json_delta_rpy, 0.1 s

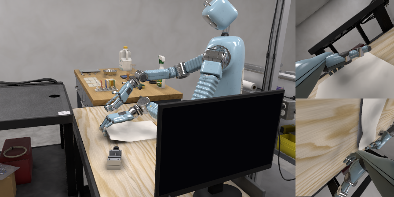R 663 85 98, 97 2 -25, -16 79 -59, 108, tips 16 23 126, 25 155 127, 7 155 127, -11 156 122, -28 156 103. L 516 356 13, 20 9 -98, -69 -69 -21, 5, tips 118 -57 67, 22 -79 114, 5 -79 114, -11 -77 110, -34 -114 107. Camera -169 1415 562, 39 -88 -27, -91 -41 3

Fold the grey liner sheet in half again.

{"right": {"position": {"x": -9.4, "y": -15.1, "z": -7.8}, "rotation": {"roll": 2.1, "pitch": 10.4, "yaw": -6.1}}, "left": {"grip": 0.03}}
